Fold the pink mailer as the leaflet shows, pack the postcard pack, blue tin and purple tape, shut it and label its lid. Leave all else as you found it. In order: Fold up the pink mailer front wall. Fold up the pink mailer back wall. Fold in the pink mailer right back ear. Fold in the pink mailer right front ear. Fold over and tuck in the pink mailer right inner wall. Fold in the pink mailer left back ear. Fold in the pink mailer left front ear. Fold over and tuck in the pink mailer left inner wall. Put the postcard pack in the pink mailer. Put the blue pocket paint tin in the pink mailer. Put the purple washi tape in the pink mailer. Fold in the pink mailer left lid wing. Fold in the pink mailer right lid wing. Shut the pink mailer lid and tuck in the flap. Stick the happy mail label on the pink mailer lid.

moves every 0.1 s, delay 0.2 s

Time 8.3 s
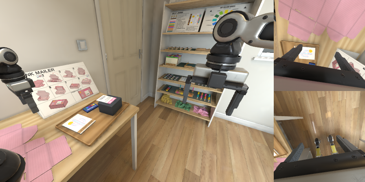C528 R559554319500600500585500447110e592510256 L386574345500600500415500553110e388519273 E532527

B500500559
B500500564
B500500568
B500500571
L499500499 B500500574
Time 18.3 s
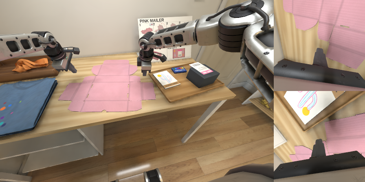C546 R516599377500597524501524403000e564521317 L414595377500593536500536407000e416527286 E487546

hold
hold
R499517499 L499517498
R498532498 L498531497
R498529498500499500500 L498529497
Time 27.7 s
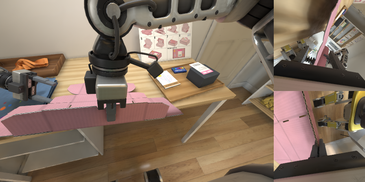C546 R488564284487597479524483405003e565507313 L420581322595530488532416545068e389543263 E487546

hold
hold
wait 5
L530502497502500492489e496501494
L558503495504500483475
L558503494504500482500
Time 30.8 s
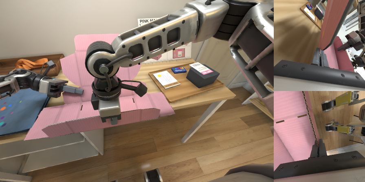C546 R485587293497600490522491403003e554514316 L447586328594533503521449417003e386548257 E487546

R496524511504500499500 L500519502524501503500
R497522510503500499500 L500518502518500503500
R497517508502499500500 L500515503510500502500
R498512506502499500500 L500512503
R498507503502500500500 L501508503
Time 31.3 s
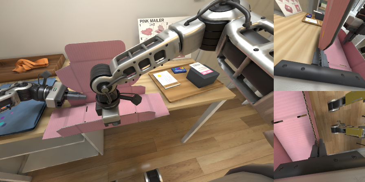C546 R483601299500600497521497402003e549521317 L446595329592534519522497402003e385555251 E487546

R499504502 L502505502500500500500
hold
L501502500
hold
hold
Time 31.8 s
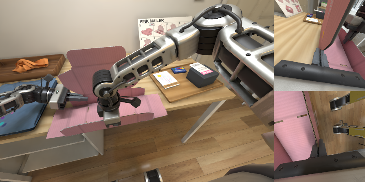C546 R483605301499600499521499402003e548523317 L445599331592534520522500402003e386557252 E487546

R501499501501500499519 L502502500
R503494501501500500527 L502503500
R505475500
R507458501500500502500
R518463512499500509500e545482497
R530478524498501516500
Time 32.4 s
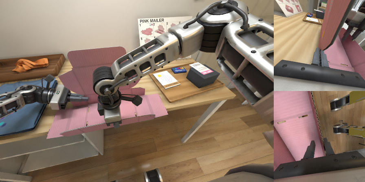C546 R484600301499600500521500402030e550520316 L446599331592534520522500402003e386557252 E487546

R536490530497501520500
R537497531498501521503
R537500532498501521500
R536501533498501521504
R534504536498501522500
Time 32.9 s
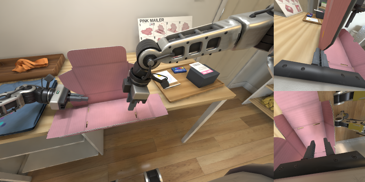C546 R499588314470595498519504402030e586521311 L446599331592534520522499402003e386557252 E487546

R532506538498502524500
R531508539499503524500
R527509539499503523500
R509512531500502516503
R490517519500500508500e488513511
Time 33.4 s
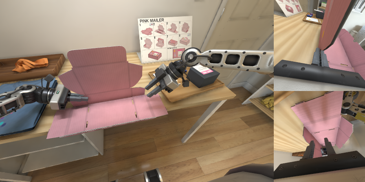C546 R518591334432573496513507401034e613536294 L446599331592534520522499402003e386557252 E487546

R474520507500499503500e482510517
R470522498501501499500e482507516
R481516486505504492500e493490508
R496507477509506485500e503472501
R499502475510505481497
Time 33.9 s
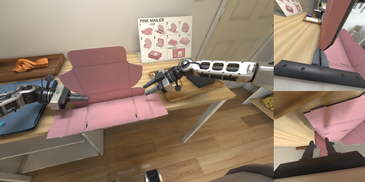C546 R512600342421562497510509401037e607544298 L446599331592534520522499402003e386557252 E487546

R494501477508503479500
R488501480507502479500
R483502482507501479500
R479502485507501481496
R475501490507502484500
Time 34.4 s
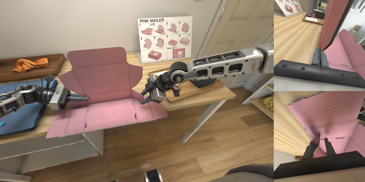C546 R509602330447584515508522403034e601528304 L446599331592534520521499402003e386557252 E487546

R473500495508502489500
R472500501509502494500
R473501506509502497500
R475501511508502500500
R480501514507502502500e480502504
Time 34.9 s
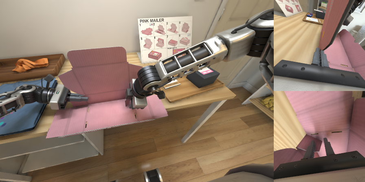C546 R495603326471591529511534407030e577523315 L446599331592534520522499402003e386557252 E487546

R489501512505501501500
R495500507
R498500503501500501500
hold
hold
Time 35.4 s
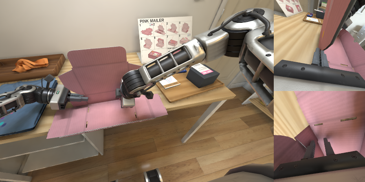C546 R487604332471587540509544410030e567524317 L446599331592534521522499402003e386557252 E487546

R520496491495488495487
R540492482490476491479
R547493478489472492500
R547498476491470492500
R547503474493469493500
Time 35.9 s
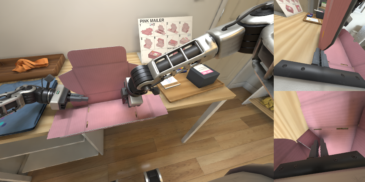C546 R495602328471591529527537411007e576520315 L446599331592534520522499402003e386557252 E487546

R547507473495469495493
R547509472496468495500e544516477
R545509471496470495500e540520476
R533509462497482497500e531518478
R518508456e521517483
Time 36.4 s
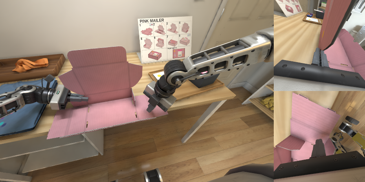C546 R520603314473596501576522438000e600521304 L446599331592534520522499402003e386557252 E487546

R499506464499499499500e503511499
R484505478
R477504491
R480502503500500500500
R491499523501500500500
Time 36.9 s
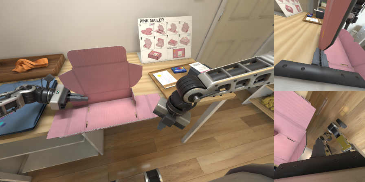C546 R526607296476597495585518451000e606528300 L446599331592534520522499402003e386557252 E487546

R499497539502500499500
R495496543503501498500
R483496539e479493513
R472498530501500499500
R465498521
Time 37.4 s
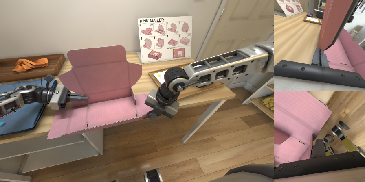C546 R520606310478598497585518451000e599527305 L446599331591534521523500403003e386557252 E487546

R462499509501500499500
R463500499
R468500489501500498500
R474501482501500498500
R482501479
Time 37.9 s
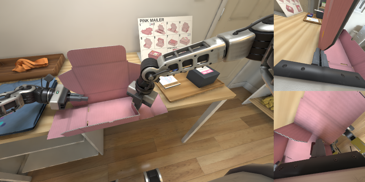C546 R502606319480598498586516451000e580526314 L446599331592534521522500402003e386557252 E487546

R489501479
R494500483e490495501
R498500487e493496500
R500500493
R504499501
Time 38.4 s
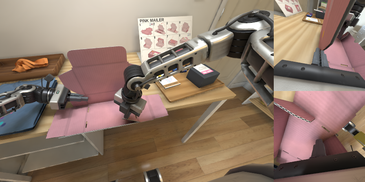C546 R493606308482598499586515451000e569525317 L446599331592534520521499402003e386557252 E487546

R522494523501501504500
R542489542502501508500
R550488538502499512500
R549491522502497514500 L500500500
R551496506502498516500e569513453
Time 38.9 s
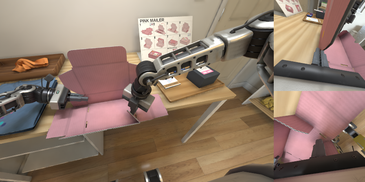C546 R502603316476597501584521451000e583524313 L446599331592534520522499402003e386557252 E487546

R554500495501499518500e567517440
R556503493500498518500e558518433
R557506496500498517500
R553513500501498515500
R545521502502498512500
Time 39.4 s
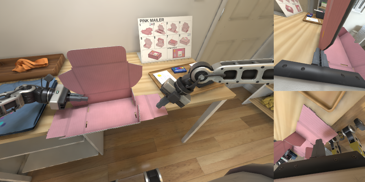C546 R531601320447585502575548455000e620532285 L446599331592534520522500402003e386557252 E487546

R524528502501499507500
R504530500
R491519498500499500500
R485506498
R479499496
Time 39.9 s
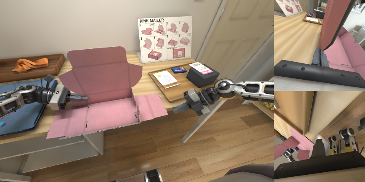C546 R549613320432573502565562457000e627537271 L446599331592534520522499402003e386557252 E487546

R477497495
R485490497
R494485499
R497489500
R498496500
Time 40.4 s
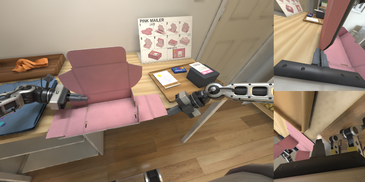C546 R540613318432573501566562457000e625538276 L445599331592534520522500402003e386557252 E487546

hold
hold
R487500501497506501500e495498511
R476497501493513501525
R478484499489517502500
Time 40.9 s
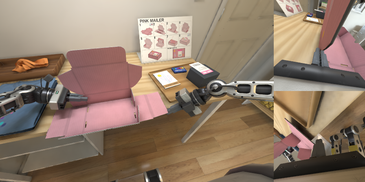C546 R540610318432573502566562457000e626537275 L445599331592534520522500402003e386557252 E487546

R482472497487519505540
R480473493485521506500
R473475489484521507531
R471483487484520508500
R473490488485519510500
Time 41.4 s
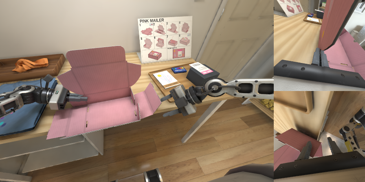C546 R529601316429570509543553427054e625535276 L445599331591535521523500403003e386557252 E487546

R474494487487517510517e495507509 Le500500500
R474494488488514508500e493513510
R475495490489513507500e491516512
R479497494495507506500
R483500497503497503485
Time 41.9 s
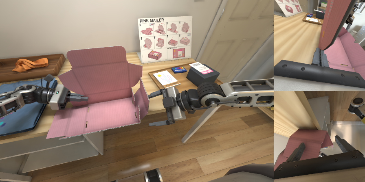C546 R515595310423561517507534406102e622537281 L446599331592534520522499402003e386557252 E487546

R484502504507497498500
R483501515508506494490
R483498518507506490500
R485497512506497484500
R486498504505490479500
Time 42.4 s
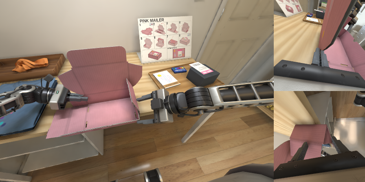C546 R504594311423560524501538408080e616544289 L446599331592534521522500402003e386557252 E487546

R486500499503487475497
R487503498502485472500
R488507497500484471500
R493510498499486473500
R499511499498488476500e458482516
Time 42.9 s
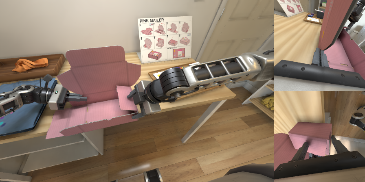C546 R498594313450584521530539413078e596535308 L445599331591534522523500403003e386557252 E487546

R502510500498492484500e472489508
Le501500503
R502502501499499498500
R501501501
hold
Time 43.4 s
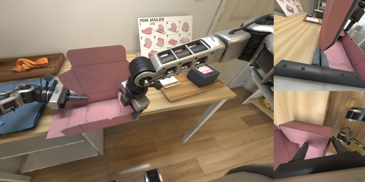C546 R496597313479597512556522420078e577527315 L446599331592534521522500403003e386556252 E487546

R501501500500500500523
R507501502501491496500
R516501507502478490508
R518500510503469489500
R516500512503464491487
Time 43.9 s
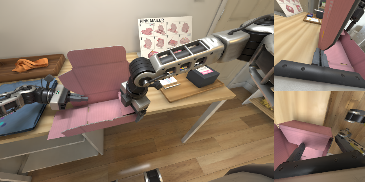C546 R497598313481598512561521424101e577527315 L446599331592534521523500403003e386556252 E487546

R510500515505461493500
R503500517509461495471
R494501520513463498500
R489503521515466500478
R486505519517476501500
